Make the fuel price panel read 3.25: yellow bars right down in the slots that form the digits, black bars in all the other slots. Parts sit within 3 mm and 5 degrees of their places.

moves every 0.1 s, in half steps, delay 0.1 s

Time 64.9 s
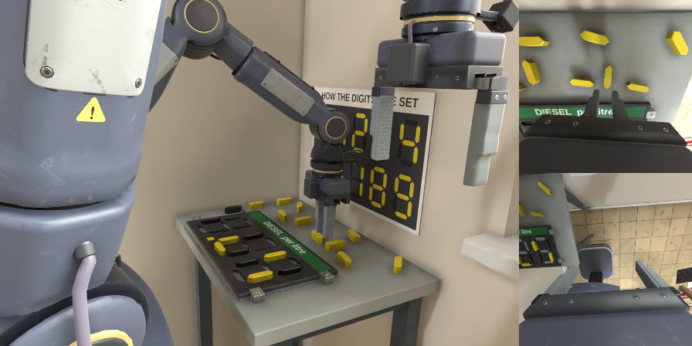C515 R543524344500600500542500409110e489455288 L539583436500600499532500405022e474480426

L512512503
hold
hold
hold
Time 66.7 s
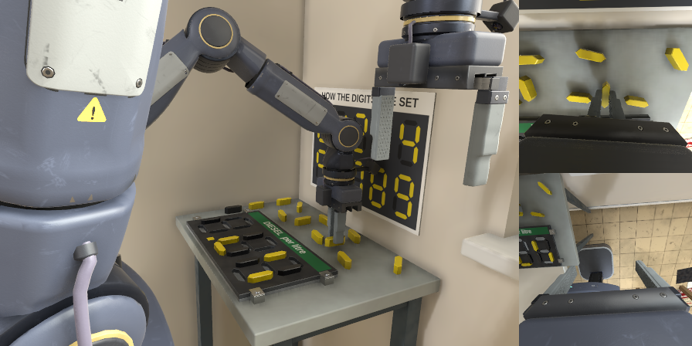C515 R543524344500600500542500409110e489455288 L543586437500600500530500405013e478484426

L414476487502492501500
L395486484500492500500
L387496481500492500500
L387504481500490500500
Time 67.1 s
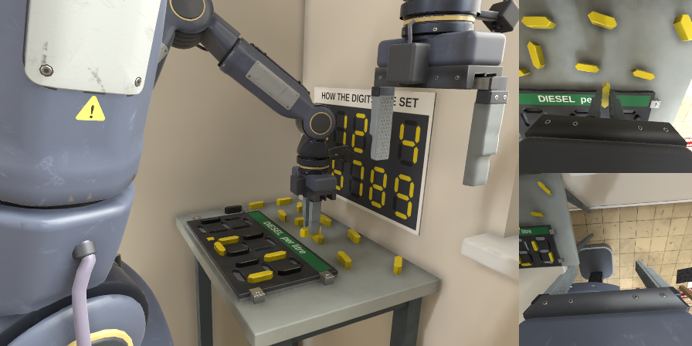C515 R543524344500600500542500409110e489455288 L523580434501600500535500406013e461470426

L406510484499492502500
L430512489499494502500
L463514494
L485514497
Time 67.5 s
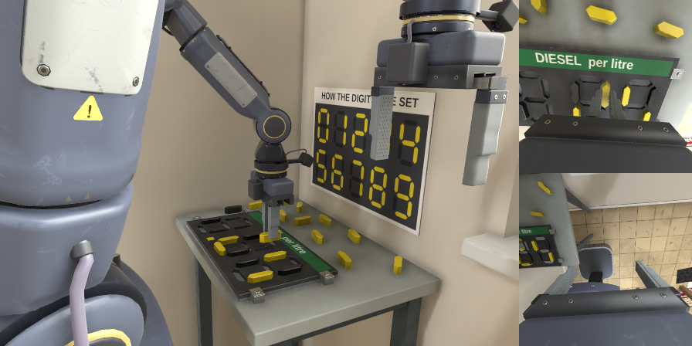C515 R543524344500600500542500409110e489455288 L506582431500600500540500408013e453465425

hold
L498502499
hold
hold
L500504500
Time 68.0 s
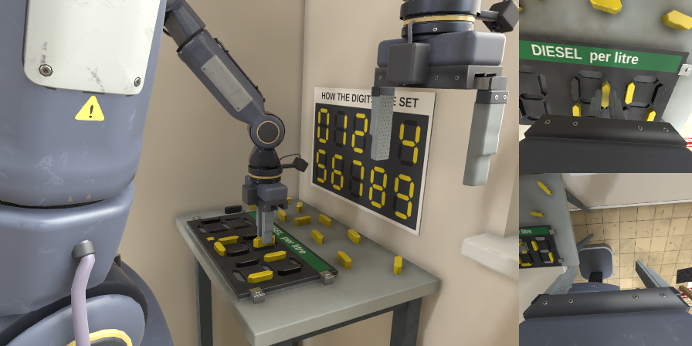C515 R543524344500600500542500409110e489455288 L505584431500600500540500409013e454466426

L502508501
L500510500
L498512499
L498512499
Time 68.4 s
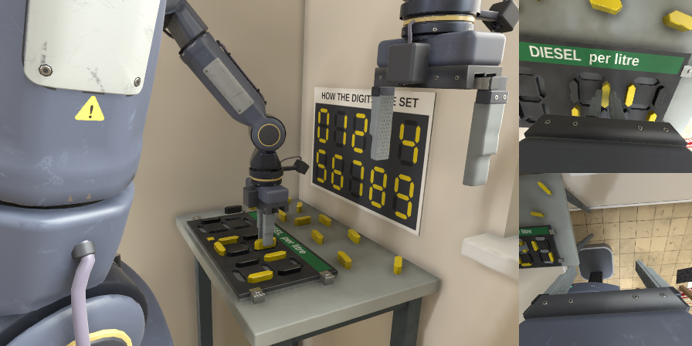C515 R543524344500600500542500409110e489455288 L505586431500600500540500409013e455467426

L498512499500500500510
L498510499500500500509
hold
hold
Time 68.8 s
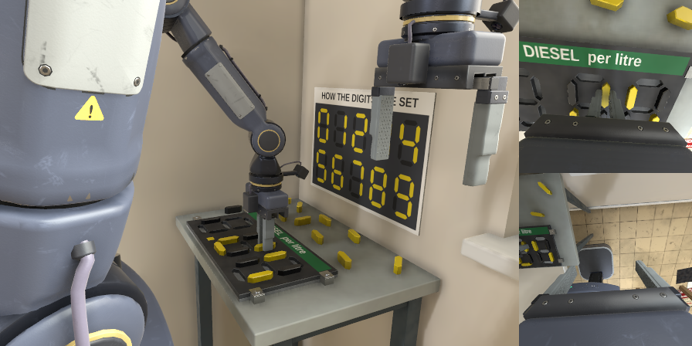C515 R543524344500600500542500409110e489455288 L505588431500600500540500409013e457468426

hold
hold
hold
hold
L500482500
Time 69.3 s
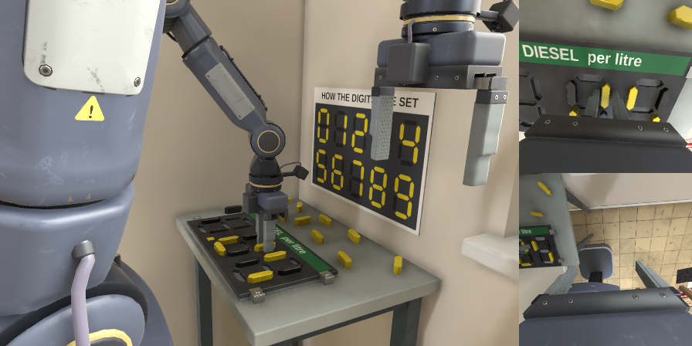C515 R543524344500600500542500409110e489455288 L505588431500600500540500409022e457468426

L502468504
L511470522
L524480543
L540484569
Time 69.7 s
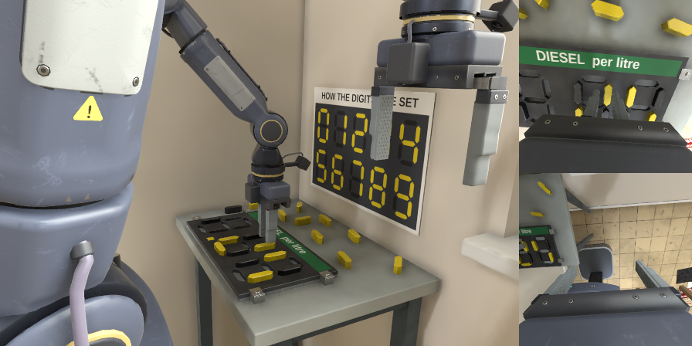C515 R543524344500600500542500409110e489455288 L507583434500600500540500409022e454466426

L551486586
L556490594500498500500
L555496593
L553504592
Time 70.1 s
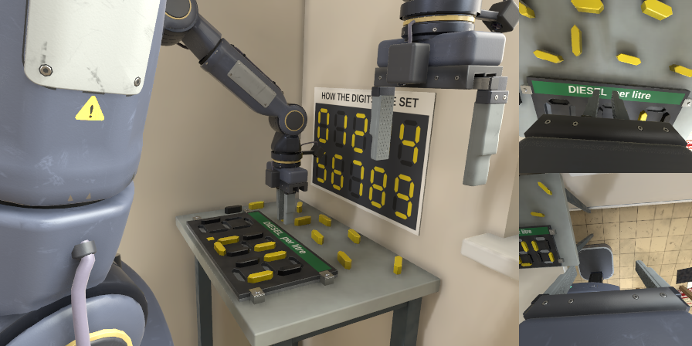C515 R543524344500600500542500409110e489455288 L518581453500600500541500409022e459473433

L554510591
L544514574
L534516557
L517514529
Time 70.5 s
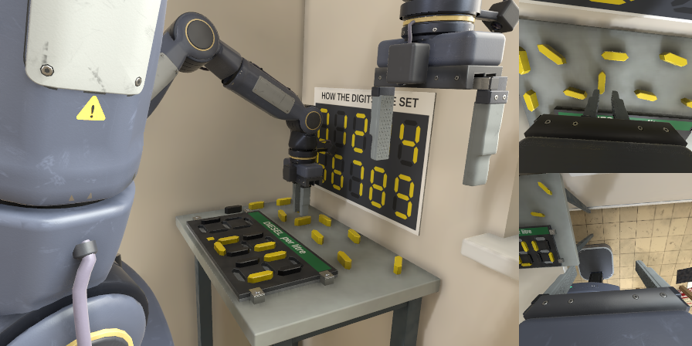C515 R543524344500600500542500409110e489455288 L529584471499600499541500409022e467485440

L504510508
L499504497
hold
L498500499
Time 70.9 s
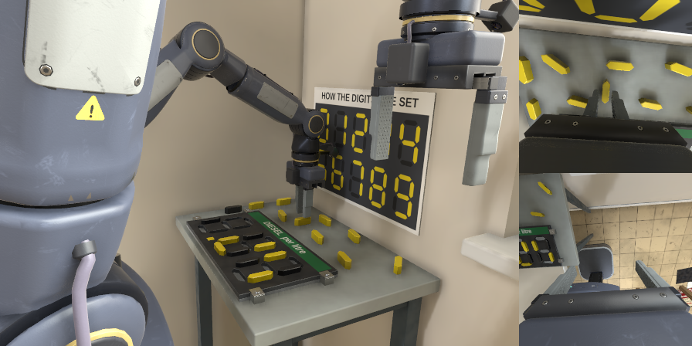C515 R543524344500600500542500409110e489455288 L531586473500600500541500409022e470489441

hold
L498500499
L499510497
L499520497500498500478
L498518499
L498508499
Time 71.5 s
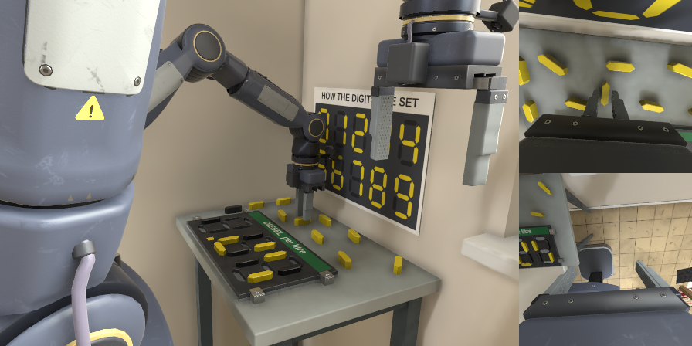C515 R543524344500600500542500409110e489455288 L531588473500600500542500409022e471490442

hold
hold
hold
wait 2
L498480499
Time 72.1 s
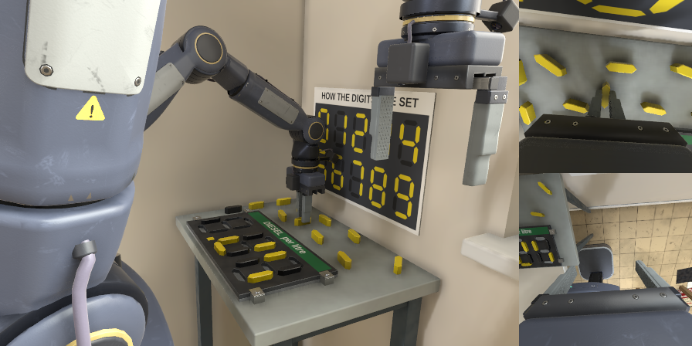C515 R543524344500600500542500409110e489455288 L531589473500600500542500409013e471490442

L492460497
L471454490
L446462480500502500500
L417474472
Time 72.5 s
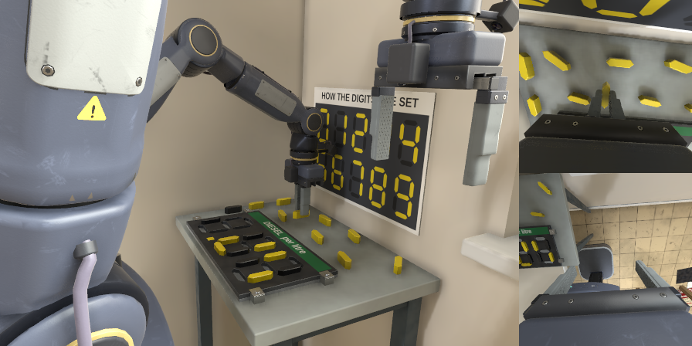C515 R543524344500600500542500409110e489455288 L528583472500600500542500409013e467485441

L396484465
L385496462
L388506462500502500500
L406510467
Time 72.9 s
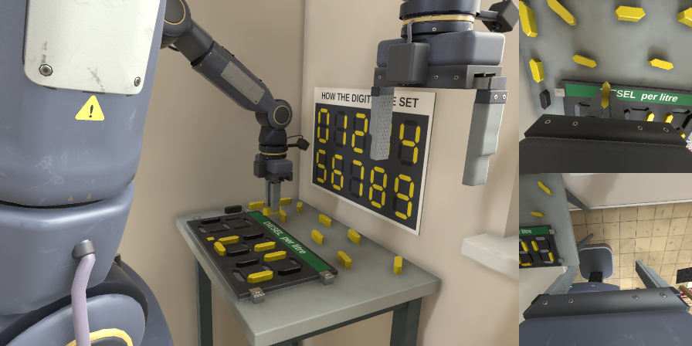C515 R543524344500600500542500409110e489455288 L507580466500600500541500409013e452472437

L429512476
L463514487
L486514495
L498508499
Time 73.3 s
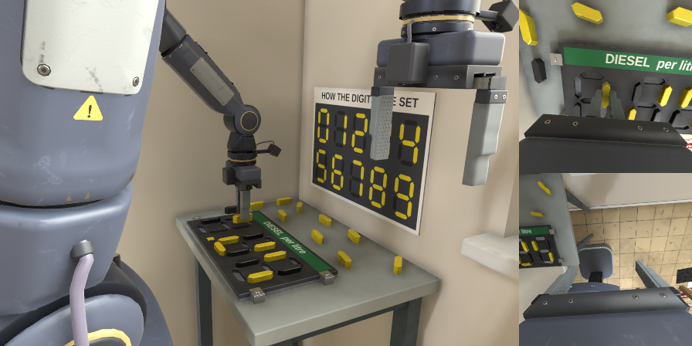C515 R543524344500600500542500409110e489455288 L492583460501600500540500409013e444467435

hold
hold
hold
L498504499
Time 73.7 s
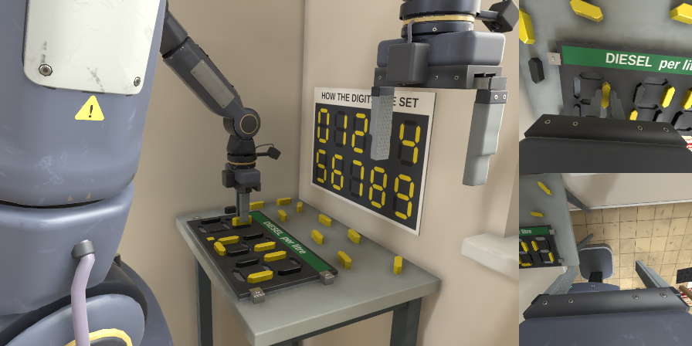C515 R543524344500600500542500409110e489455288 L492584460500600500540500409013e444468436

L499508497
L498512499
L498512499
L498512499
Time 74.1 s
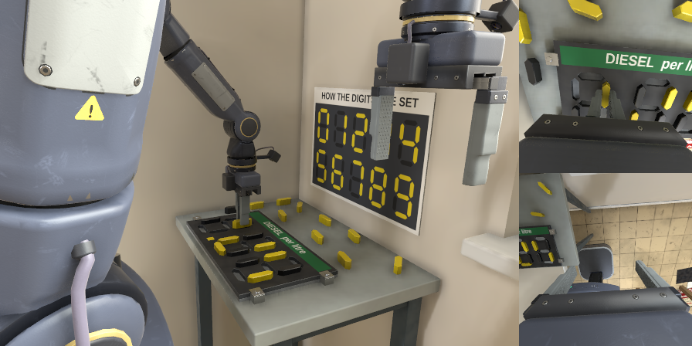C515 R543524344500600500542500409110e489455288 L492586460500600500540500409013e445469436

L498512499500500500511
hold
hold
hold
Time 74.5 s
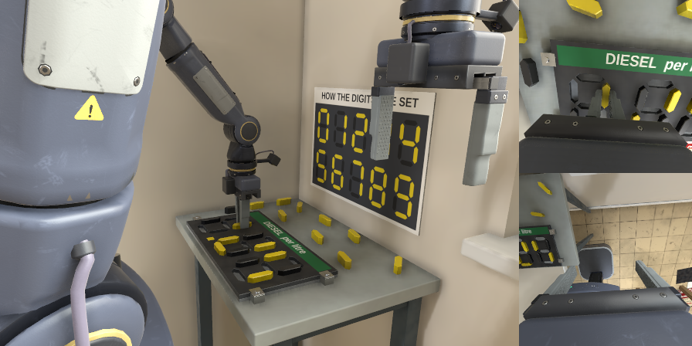C515 R543524344500600500542500409110e489455288 L492588460500600500540500409024e447470437

hold
hold
L498484499
L501468503
L505464528505500503500
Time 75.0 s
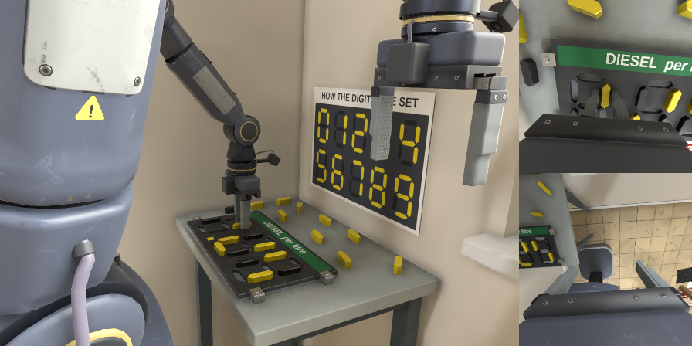C515 R543524344500600500542500409110e489455288 L492587460500600500540500409024e446469437

L511468558511498505500
L518476590515498506500
L522486612517498507500
L523498625520498509500
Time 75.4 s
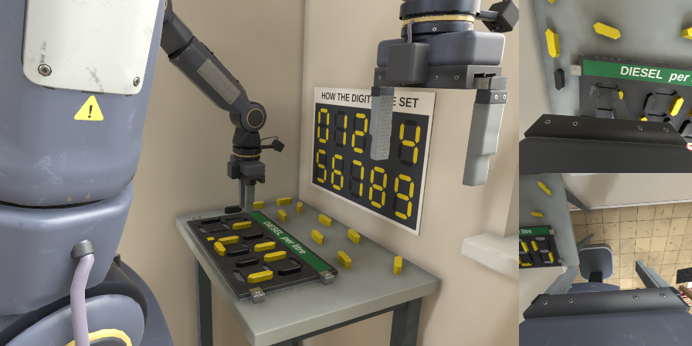C515 R543524344500600500542500409110e489455288 L495580472497600507541508409024e447470437

L522506624522498507500
L519512600517498507500
L512514574514498505500
L507514539511500502500
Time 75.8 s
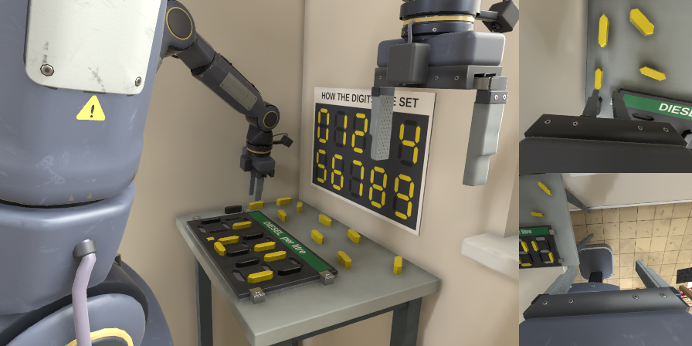C515 R543524344500600500542500409110e489455288 L500582500490597521542523412024e458482444

L502512511
L500506500
L498502499500500500500
hold
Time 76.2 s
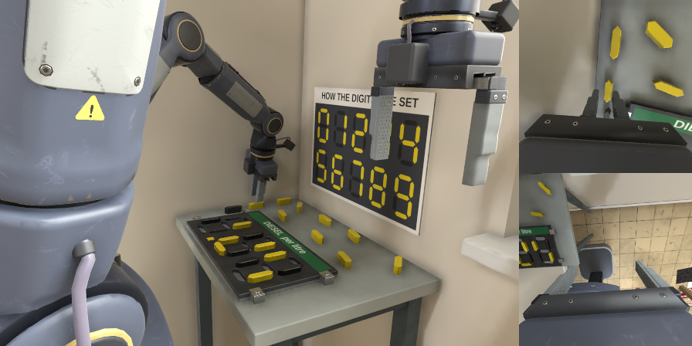C515 R543524344500600500542500409110e489455288 L501584503490597524541526413024e460483445

L499498497
hold
hold
L499514497
L499528497
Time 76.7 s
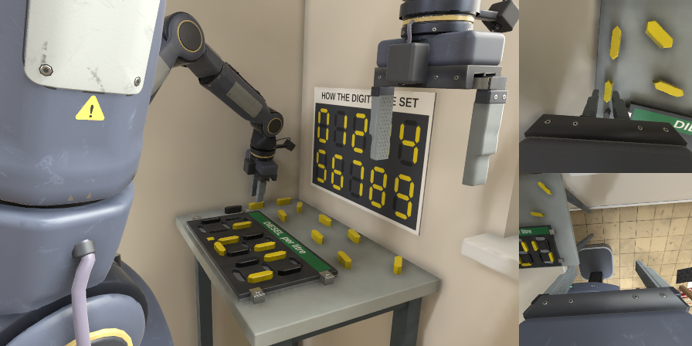C515 R543524344500600500542500409110e489455288 L501584503489597524541526413024e460483445

L498524499
L498512499
hold
hold
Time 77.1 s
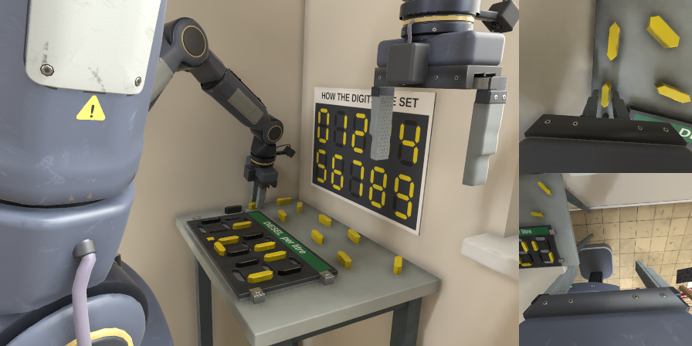C515 R543524344500600500542500409110e489455288 L501589503489597524541526413024e461486446

L498498499500500500476
hold
L498500499
hold
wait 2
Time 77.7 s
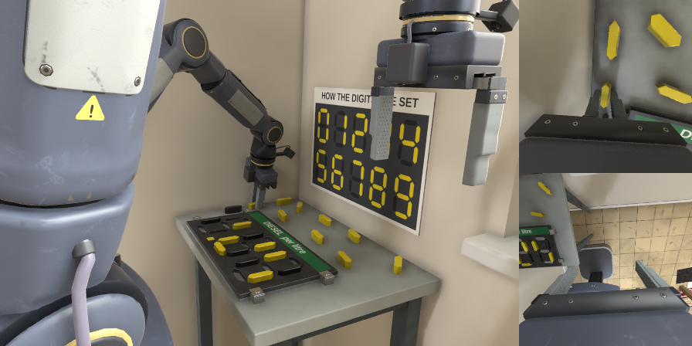C515 R543524344500600500542500409110e489455288 L501590503489597524541526413015e461486446

L498500499
hold
hold
L498478499
L496458495
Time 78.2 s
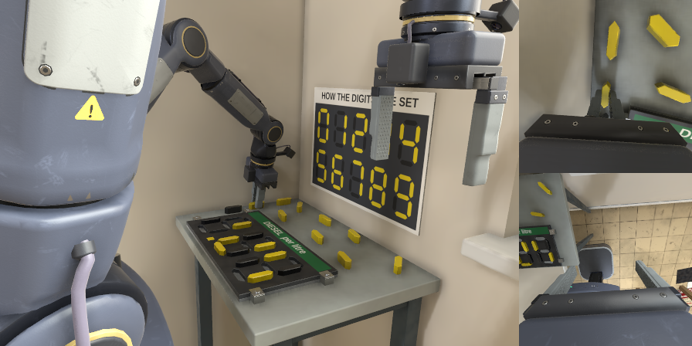C515 R543524344500600500542500409110e489455288 L501589503489597524541526413013e461485445

L486454474497500498500
L476460447493500495500
L462472418491502496500
L452480397489502495500
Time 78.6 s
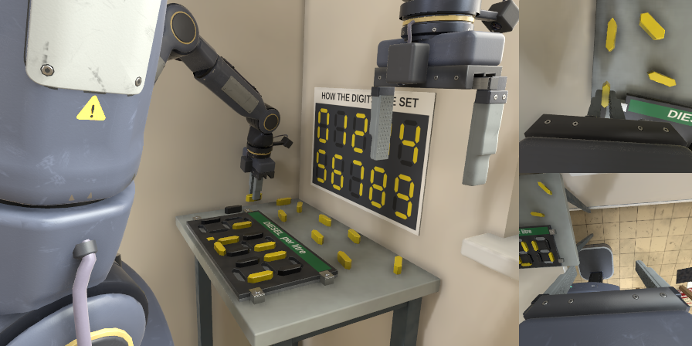C515 R543524344500600500542500409110e489455288 L498581498491597522542523412013e456478442

L448490389487502494500
L448498389486502495500
L448506389485502494500
L450510393486500495500
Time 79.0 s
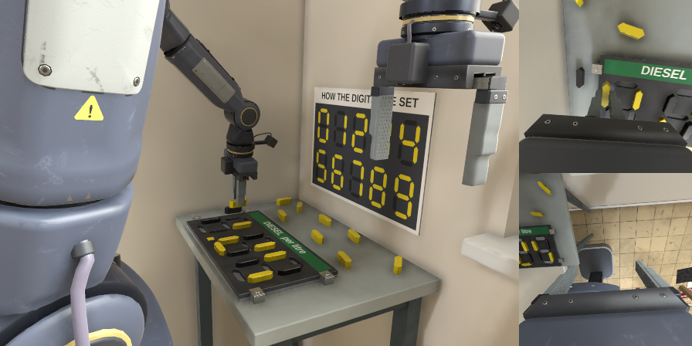C515 R543524344500600500542500409110e489455288 L488579475496599513541514410013e444467434

L457514407488500497500
L469514435491502496500
L483516464
L493514488
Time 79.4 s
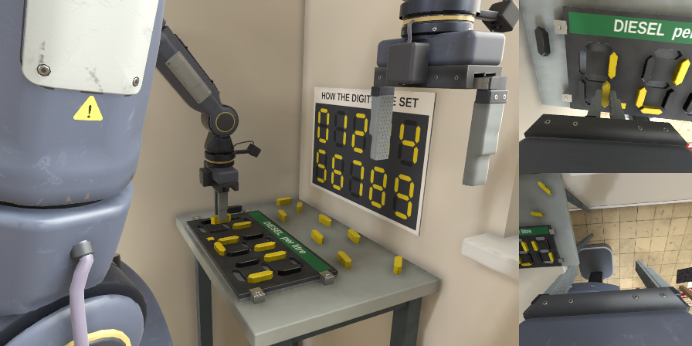C515 R543524344500600500542500409110e489455288 L478582455500600505540504409013e436462430

hold
L498502499
hold
hold
L498504499502500501500
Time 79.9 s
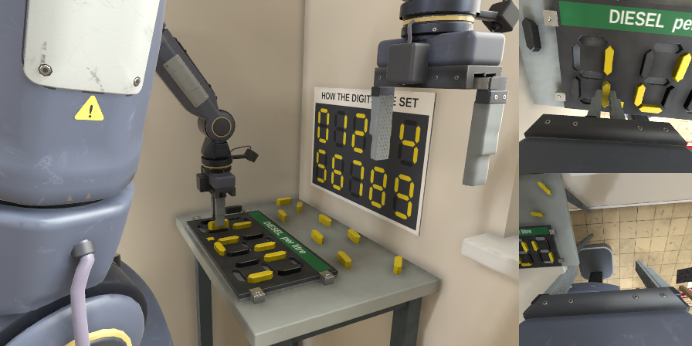C515 R543524344500600500542500409110e489455288 L478584454499600504540504409013e436463431

L500508500503500502500
L500512500
L498512499
L498512499
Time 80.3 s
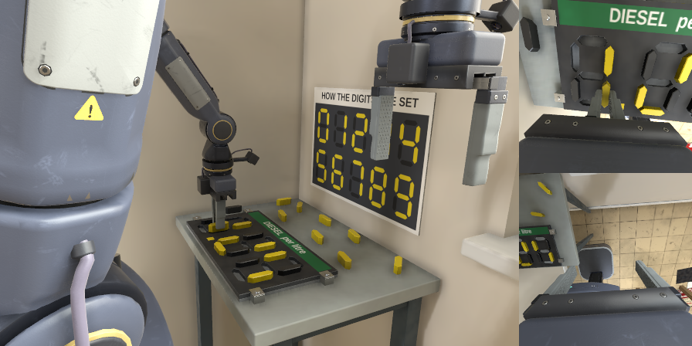C515 R543524344500600500542500409110e489455288 L478586454498600506540506409013e438463431

L500512500500500500511
L500506500
hold
hold
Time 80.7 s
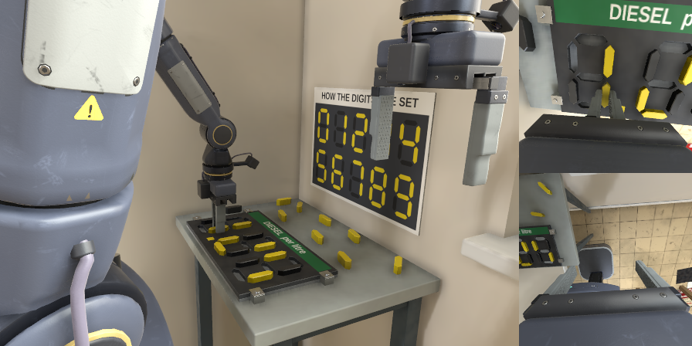C515 R543524344500600500542500409110e489455288 L478588454498600505540506409021e440464432

hold
hold
L498482499
L499468504
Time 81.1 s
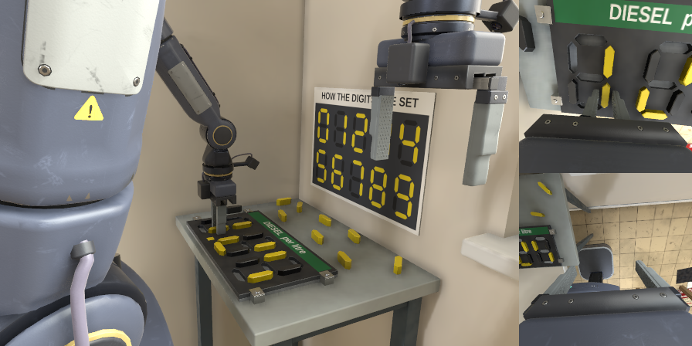C515 R543524344500600500542500409110e489455288 L478587454498600505540506409024e439464431

L502466526504500501500
L507472553507500505500
L513480587508502506500
L517488609509502504500
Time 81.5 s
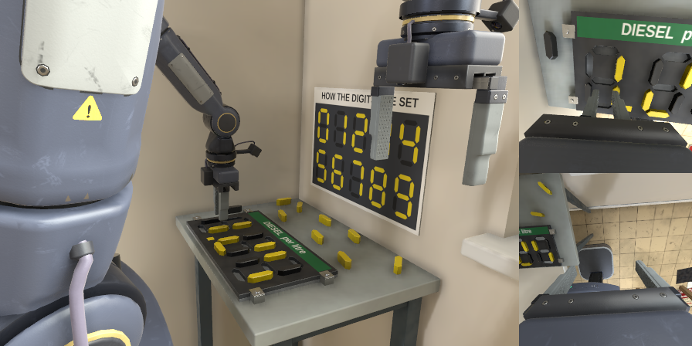C515 R543524344500600500542500409110e489455288 L480581466496599510539510409024e439464432

L517498616511502505500
L516506615513502506500
L514512597511502505500
L509512569508502503500
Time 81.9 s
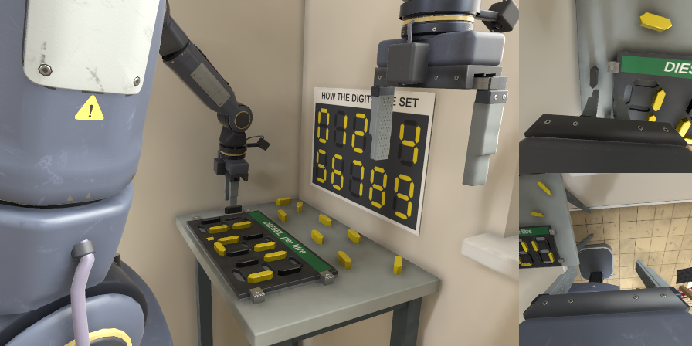C515 R543524344500600500542500409110e489455288 L484582488492598516538518409024e444470438

L504512537
L502512511
L500506500503500499500
hold
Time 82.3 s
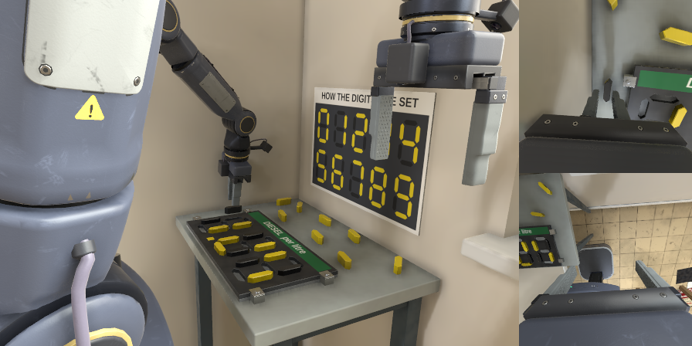C515 R543524344500600500542500409110e489455288 L485585495492598518537520409024e448475442

hold
hold
L499512497
L499526497
